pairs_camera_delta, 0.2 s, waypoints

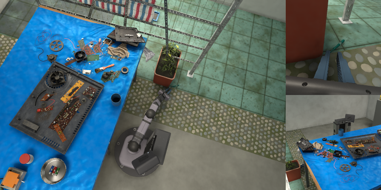R 293 -61 2277, 52 -43 74, 76 62 -17, 19. Camera 2151, 7 -34 -94

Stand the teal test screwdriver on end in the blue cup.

position x=+12 y=-13 z=+23 rotation rx=+2.0 ry=+1.1 rz=-1.8
